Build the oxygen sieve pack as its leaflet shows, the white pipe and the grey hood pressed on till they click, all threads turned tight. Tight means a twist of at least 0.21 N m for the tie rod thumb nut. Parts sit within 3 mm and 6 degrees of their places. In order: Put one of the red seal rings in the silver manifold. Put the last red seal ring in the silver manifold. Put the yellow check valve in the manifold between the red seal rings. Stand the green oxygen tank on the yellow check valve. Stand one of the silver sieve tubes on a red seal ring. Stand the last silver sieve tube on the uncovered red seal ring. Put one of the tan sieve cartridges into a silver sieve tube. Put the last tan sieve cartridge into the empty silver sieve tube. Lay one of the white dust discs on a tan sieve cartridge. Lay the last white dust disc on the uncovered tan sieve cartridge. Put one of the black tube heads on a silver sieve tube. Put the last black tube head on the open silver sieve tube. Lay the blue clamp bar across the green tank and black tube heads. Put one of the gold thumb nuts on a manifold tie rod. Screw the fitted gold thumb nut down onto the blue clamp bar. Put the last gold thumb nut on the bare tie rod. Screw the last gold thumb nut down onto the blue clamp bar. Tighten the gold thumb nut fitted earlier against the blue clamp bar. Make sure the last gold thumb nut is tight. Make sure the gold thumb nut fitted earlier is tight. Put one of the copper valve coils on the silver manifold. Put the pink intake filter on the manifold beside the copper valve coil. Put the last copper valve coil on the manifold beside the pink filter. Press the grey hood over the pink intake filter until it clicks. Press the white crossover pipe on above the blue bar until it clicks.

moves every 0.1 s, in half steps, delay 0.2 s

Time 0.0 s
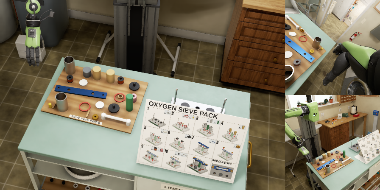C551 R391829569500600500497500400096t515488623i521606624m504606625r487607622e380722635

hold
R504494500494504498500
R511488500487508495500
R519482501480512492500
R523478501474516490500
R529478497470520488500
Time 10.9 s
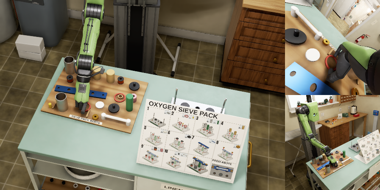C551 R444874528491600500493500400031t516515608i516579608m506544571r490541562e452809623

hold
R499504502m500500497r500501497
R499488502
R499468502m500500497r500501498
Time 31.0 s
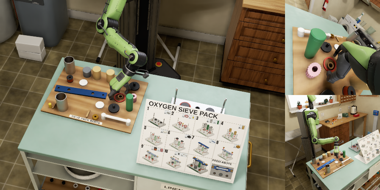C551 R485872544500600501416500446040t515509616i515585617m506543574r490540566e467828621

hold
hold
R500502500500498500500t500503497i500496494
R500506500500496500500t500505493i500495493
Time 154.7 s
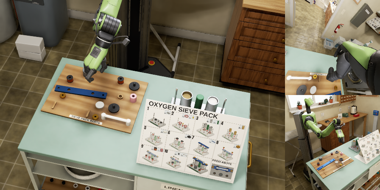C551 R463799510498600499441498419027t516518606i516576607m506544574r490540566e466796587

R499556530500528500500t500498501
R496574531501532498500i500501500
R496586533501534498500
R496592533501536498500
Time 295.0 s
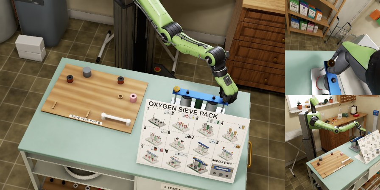C551 R605839518500600500563500423018t515524625i515569625m507544570r490542562e544810590

Rt485505500i515495500
Rt486508500i513493500
Rt494509499i506492499
Rt503511499i498490498
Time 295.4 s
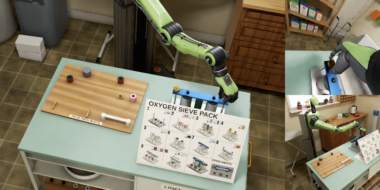C551 R605839518500600500563500423014t500527625i530566626m507544570r490542562e544810590

Rt509513499i493487497
Rt511508500
hold
Rt511508499i494492497
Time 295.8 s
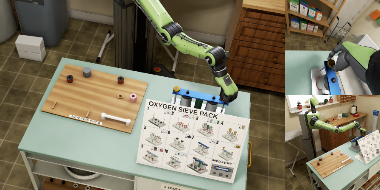C551 R605839518500600500563500423004t501533625i530560625m507544570r490542562e544810590

Rt512508498i493492496
Rt512508498i492492496
Rt513509497i493491496
Rt513511497i494490497
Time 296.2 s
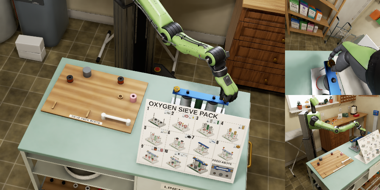C551 R605839518500600500563500423009t504530625i525563625m507544570r490542562e544810590

Rt512512496i495489496
Rt511514496i496489496
Rt505501500i496501500
Rt502498500i498503500
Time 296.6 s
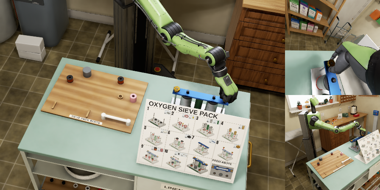C551 R605839518500600500563500423013t513527625i517565625m507544570r490542562e544810590

Rt501496500i499505500
Rt499497500i502503500
R500500500t493500500i508501500
Rt486504500i513497500
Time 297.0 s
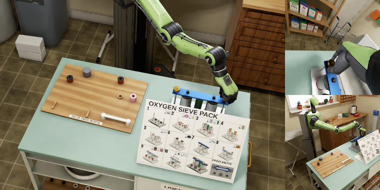C551 R605839518500600500563500423019t515523625i515570625m507544570r490542562e544810590

Rt485508500i515493500
Rt490508500i509492500
Rt500510499i501491499
Rt508512499i495488498
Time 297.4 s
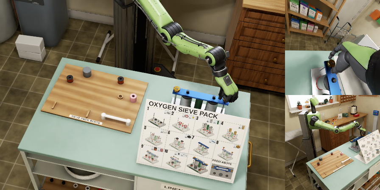C551 R605839518500600500563500423011t498529625i532564626m507544570r490542562e545810590

Rt510513498i493488496
Rt511508499i494491497
Rt511507499
Rt512507499i494492497
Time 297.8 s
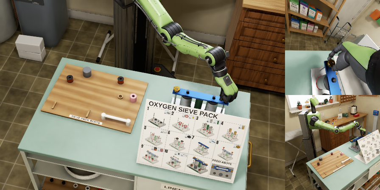C551 R605839518500600500563500423004t500534624i529560625m507544570r490542562e544810590

Rt512508498i493492496
Rt513509498i493492496
Rt512510497i493491496
Rt512512496i494490496
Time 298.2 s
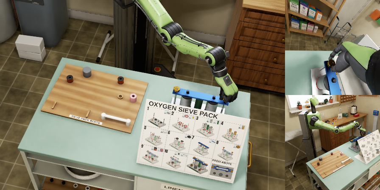C551 R605839518500600500563500423010t505529625i524563625m507544570r490542562e544810590

Rt511513496i495489496
Rt510514496i498488497
Rt503500500i498502500
Rt501497500i499505500
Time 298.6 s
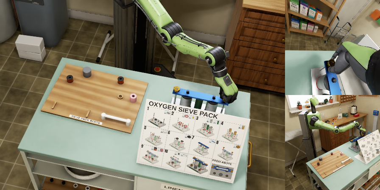C551 R605839518500600500563500423014t514526625i516566625m507544570r490542562e544810590

Rt500496500i500505500
Rt495498500i505502500
Rt489502500i512498500
Rt485506500i515494500
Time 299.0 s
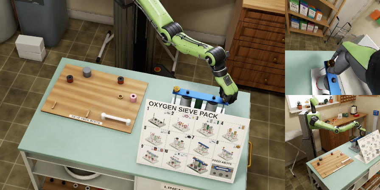C551 R605839518500600500563500423020t513523625i516570625m507544570r490542562e544810590

Rt487508500i512493500
Rt496509499i504492499
Rt505512499i497489498
Rt510513499i493487497
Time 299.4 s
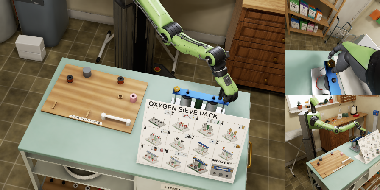C551 R605839518500600500563500423008t498530625i532563625m507544570r490542562e545810590

Rt511508500i494491498
hold
Rt511507499i494492497
Rt511508498i493491496
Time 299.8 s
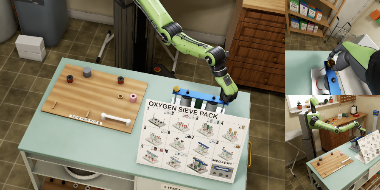C551 R605839518500600500563500423005t502533625i529560626m507544570r490542562e544810590

Rt512509497i493491496
Rt512510497i493491496
Rt513511497i494490496
Ri495489496
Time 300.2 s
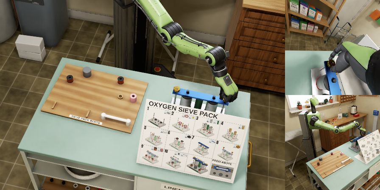C551 R605839518500600500563500423010t506529625i523564626m507544570r490542562e544810590

Rt510513496i496488496
Rt504500500i496501500
Rt502498499i498504500
Rt501496499i500505500
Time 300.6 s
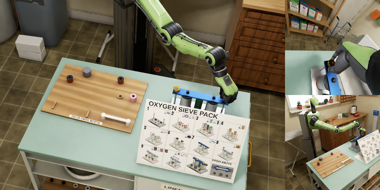C551 R605839518500600500563500423014t514526625i515566625m507544570r490542562e544810590

R500500500t498497500i503503500
Rt491500500i509500500
Rt485505500i514496500
Rt485508500i514493500
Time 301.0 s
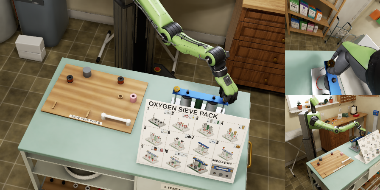C551 R605839518500600500563500423020t511523625i519570625m507544570r490542562e544810590

Rt493509500i508492500
Rt502510500i500490499
Rt509513499i494488497
Rt510512498i493488496
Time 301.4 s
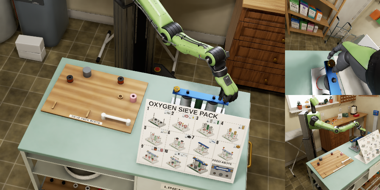C551 R605839518500600500563500423005t499532625i532560625m507544570r490542562e544810590

Rt511508499i494491497
Ri494491497
Rt511507499i493492497
Rt512508498i493492496
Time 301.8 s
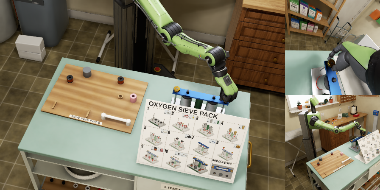C551 R605839518500600500563500423005t502532625i529560625m507544570r490542562e544810590

Rt513509497i493491496
Rt513510497i494490496
Rt512512496i494489496
Rt510513496i495489496
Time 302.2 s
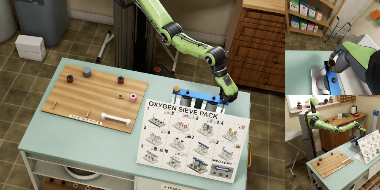C551 R605839518500600500563500423011t508528625i522564626m507544570r490542562e544810590

Rt508514496
Rt503499500i498502500
Rt501496500i499505500
Rt500496500i501505500
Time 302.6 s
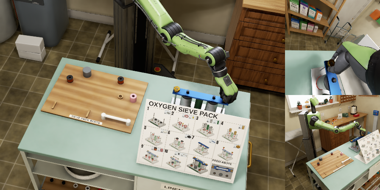C551 R605839518500600500563500423014t515526625i515566625m507544570r490542562e544810590

Rt494498500i507502500
Rt487503500i512498500
Rt484507500i514493500
Rt489509500i510492500
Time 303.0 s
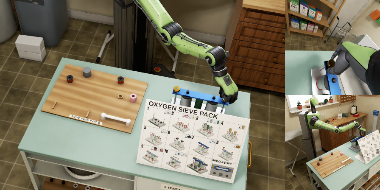C551 R605839518500600500563500423019t508523625i522570625m507544570r490542562e544810590

Rt498509499i503491499
Rt506512499i496489498
Rt510512499i493488497
Rt511508500i494491497
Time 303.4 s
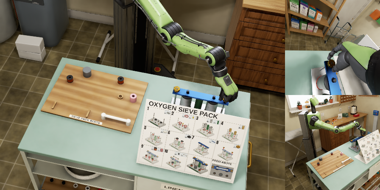C551 R605839518500600500563500423004t499533624i531560625m507544570r490542562e544810590

Ri494491497
Rt511508499i494491497
Rt512508498i494491496
Rt512509497i493491496
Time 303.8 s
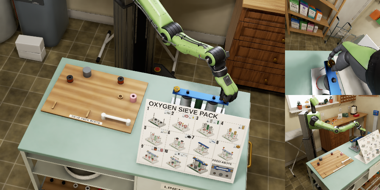C551 R605839518500600500563500423006t502532625i528561626m507544570r490542562e544810590

Rt513510497i493491496
Rt512511496i493490496
Rt511513496i495489496
Rt509514496i497488496
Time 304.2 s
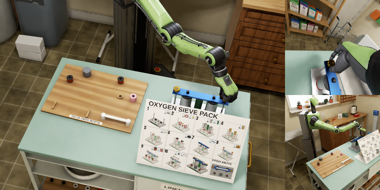C551 R605839518500600500563500423012t510528625i520565626m507544570r490542562e544810590

Rt503500500i497501500
Rt502497500i499504500
Rt501496500i500505500
R500500500t497497500i504503500
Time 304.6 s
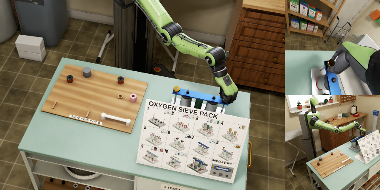C551 R605839518500600500563500423016t515525625i515568625m507544570r490542562e544810590

Rt489501500i510500500
Rt484505500i514495500
Rt486508500i513492500
Rt494509499i506492499
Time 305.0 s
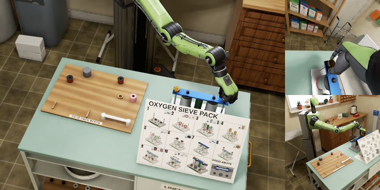C551 R605839518500600500563500423017t504525625i525569625m507544570r490542562e544810590

Rt503511499i498490498
Rt509513499i493488497
Rt512508500
hold
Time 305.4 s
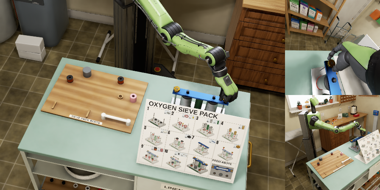C551 R605839518500600500563500423004t499534624i530560625m507544570r490542562e544810590

Rt511507499i494491497
Rt512508498
Rt512508498i493491496
Rt513509497i493491496
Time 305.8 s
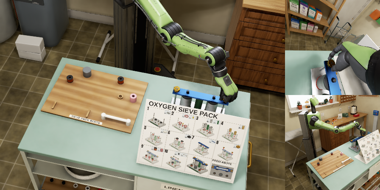C551 R605839518500600500563500423007t502531625i527562626m507544570r490542562e544810590

Rt513511497i493490496
Rt512512496i494489496
Rt510513496
Rt505500500i497500500
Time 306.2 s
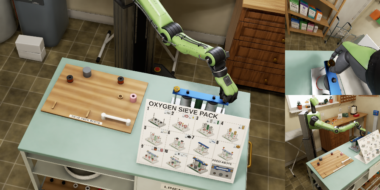C551 R605839518500600500563500423013t511527625i518565625m507544570r490542562e544810590

Rt502498500i498503500
Rt501496500i499505500
Rt499497500i502503500
Rt493499500i508501500
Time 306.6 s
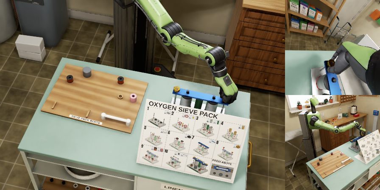C551 R605839518500600500563500423017t515524625i515569625m507544570r490542562e544810590

Rt486504500i513496500
Rt484507500i514493500
Rt490509500i509492500
Rt500510499i501491499
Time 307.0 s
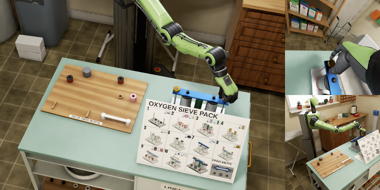C551 R605839518500600500563500423015t501526625i528567626m507544570r490542562e544810590

Rt508513499i495489497
Rt510512498i493488496
Rt511508499i494491497
Rt511507499i494491497
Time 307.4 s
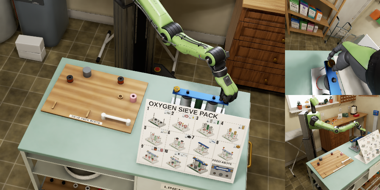C551 R605839518500600500563500423004t500534625i530560625m507544570r490542562e544810590

Rt512507499i494491497
Rt512508498i494491496
Rt513509497i493491496
Rt513510497i493490496
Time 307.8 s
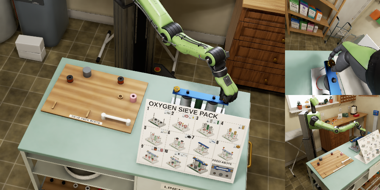C551 R605839518500600500563500423008t503531625i526562626m507544570r490542562e544810590

Rt513511497i494489496
Rt511513497i495489497
hold
Rt504499500i498502500
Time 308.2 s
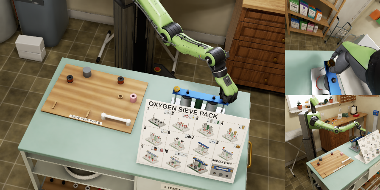C551 R605839518500600500563500423013t512527625i517565625m507544570r490542562e544810590

Rt501496500i499504500
Ri500504500
Rt495498500i505502500
Rt489502500i512499500
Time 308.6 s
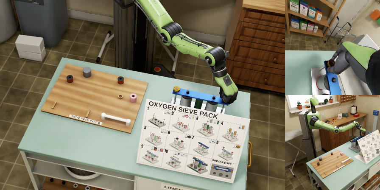C551 R605839518500600500563500423018t515524625i515569626m507544570r490542562e544810590

Rt485506500i515494500
Rt487508499i512493499
Rt495509499i504492499
Rt505511499i497490498
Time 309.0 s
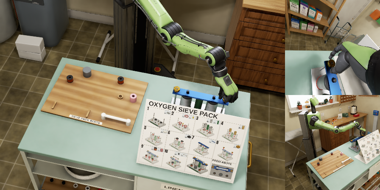C551 R605839518500600500563500423012t499528625i531565625m507544570r490542562e544810590

Rt510513499i493487497
Rt511508500i494490498
Ri494491497
Rt511508499i494491497
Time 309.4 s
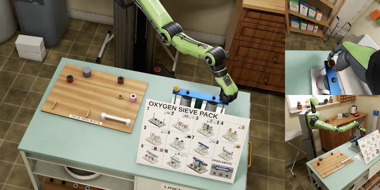C551 R605839518500600500563500423004t501533625i530560625m507544570r490542562e544810590

Rt511508498i493491496
Rt512509497i493491496
Rt513510497i493491496
Rt513511497i494490496
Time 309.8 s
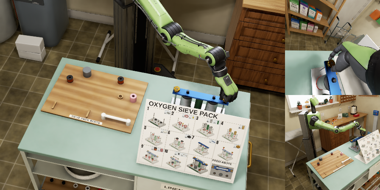C551 R605839518500600500563500423009t504530625i525563626m507544570r490542562e544810590

Rt512513496i495489496
Rt510513496
Rt504500500i497501500
Rt502497500i498503500
